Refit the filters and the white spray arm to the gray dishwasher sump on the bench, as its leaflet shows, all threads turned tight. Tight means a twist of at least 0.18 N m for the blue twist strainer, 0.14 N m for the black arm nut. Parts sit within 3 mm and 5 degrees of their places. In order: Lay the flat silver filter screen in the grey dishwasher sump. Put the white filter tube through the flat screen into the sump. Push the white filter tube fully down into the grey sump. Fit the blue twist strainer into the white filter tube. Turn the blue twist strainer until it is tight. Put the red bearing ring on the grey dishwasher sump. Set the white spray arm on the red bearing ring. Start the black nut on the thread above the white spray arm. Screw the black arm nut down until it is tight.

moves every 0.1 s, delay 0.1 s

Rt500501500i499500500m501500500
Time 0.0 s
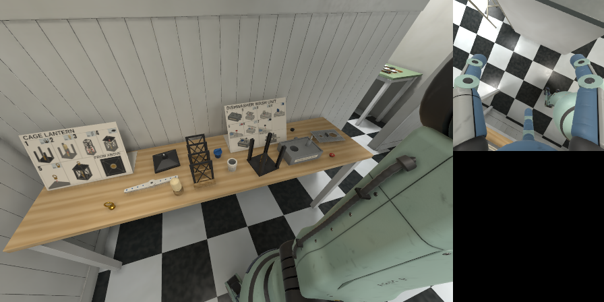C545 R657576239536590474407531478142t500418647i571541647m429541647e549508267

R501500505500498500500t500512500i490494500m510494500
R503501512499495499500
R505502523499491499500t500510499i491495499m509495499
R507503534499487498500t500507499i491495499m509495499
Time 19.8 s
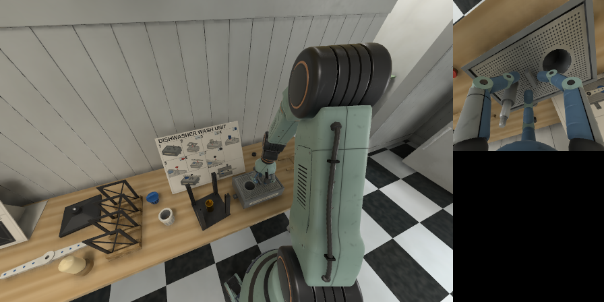C545 R543658357497600499420498560035t500475646i522513646m478513646e540523309

R474459499511488498500t500481500i516509500m483509500
R459462498518482498500i515509500m484509500
R449465498523479500500t500489500
R445468498525477501500
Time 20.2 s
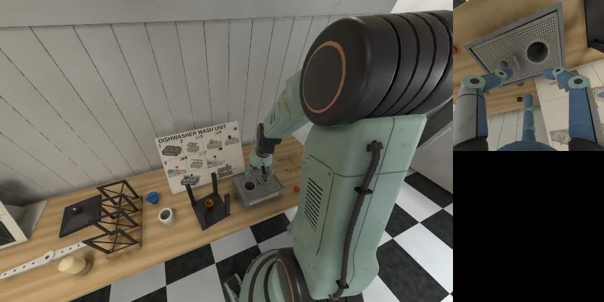C545 R533642357498599516411491545064t500459646i534519647m466520647e537514290

R443470496525477503500i502501500
R442472491523478505500
R443475484518479506500
R443478478513480506500
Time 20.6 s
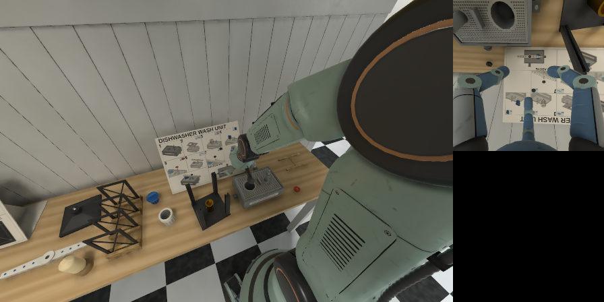C545 R509628357484587547403478508073t500456646i538522646m461522646e538509272

R443482470508481505500
R444486464503481504500
R445489461498482501500
R443492461494482498500
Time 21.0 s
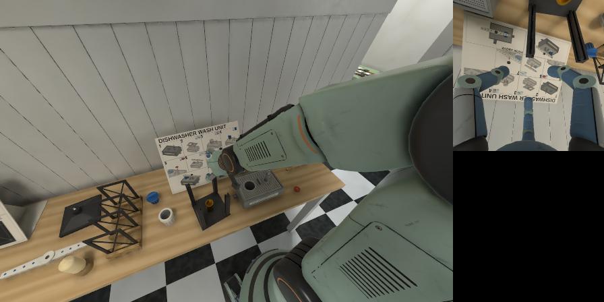C545 R486620345465578551407473477073t500455646i538522646m461522646e542508263

R442497464490481493500
R440503467487481487500
R438508471484481481500
R439513475484482478500
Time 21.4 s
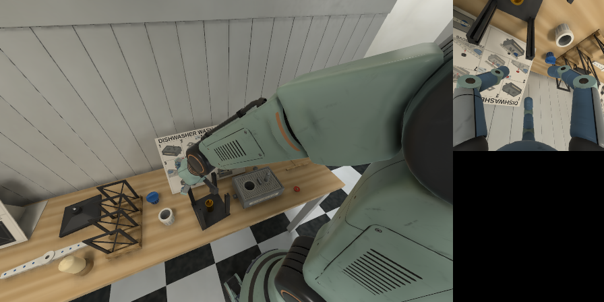C545 R462618330462587530413478456073t500455646i538522646m461522646e538509269

R444522479485484477500
R453531483488487479500
R466539487492491484500
R478543492495494490500
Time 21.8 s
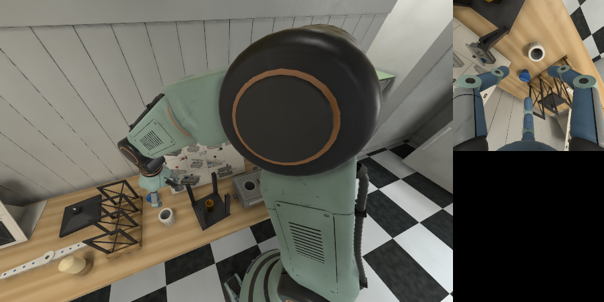C545 R439627320490599505421495439073t500455646i538522646m461522646e511518283

R489542496497497495500
R496538498499499498500
R499527500
R500517500
